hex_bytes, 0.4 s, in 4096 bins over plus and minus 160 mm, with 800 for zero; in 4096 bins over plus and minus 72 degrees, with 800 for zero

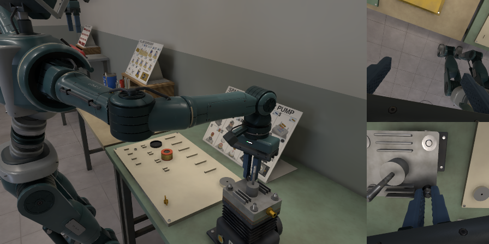R 180 408 582, 1 100 0, -72 0 70, 12. L -515 93 1310, 0 100 0, 60 0 -80, 110. Base. Camera 605, 0 40 92, 100 0 0

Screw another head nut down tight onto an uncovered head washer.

7FB7F48027F7805D37FF5800800800800800800000800800800
